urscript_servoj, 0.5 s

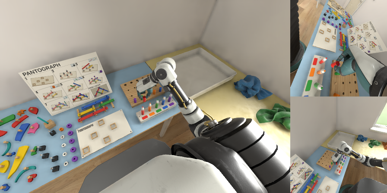R joints 10 29 125 65 -100 -38, 391 -217 169, 1 -1 -100, 34 94 -1, 5, tips 15 32 124, 16 60 126, 6 45 65, -10 41 58, -21 40 52. Torso joints 361. Base. Head -29 54. Camera 68 -40 702, 50 -28 -82, -48 -88 1
servoj([0.1734, 0.5115, 2.1822, 1.1289, -1.7521, -0.6581])
rq_move(241)
set_thumb([0.015, 0.032, 0.124])
set_index([0.016, 0.060, 0.126])
set_middle([0.006, 0.045, 0.065])
set_ring([-0.010, 0.041, 0.058])
set_little([-0.021, 0.040, 0.052])
set_torso([0.361])
set_base([0.000, 0.000, 0.0000])
set_head([-0.5027, 0.9339])

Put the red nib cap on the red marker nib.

servoj([0.1468, 0.4525, 2.2832, 1.1410, -1.8429, -0.6493])
rq_move(255)
set_thumb([0.016, 0.044, 0.121])
set_index([0.018, 0.047, 0.122])
set_middle([0.006, 0.045, 0.062])
set_ring([-0.011, 0.043, 0.056])
set_little([-0.022, 0.042, 0.051])
set_base([0.000, 0.000, -0.0001])
set_head([-0.5031, 0.9322])
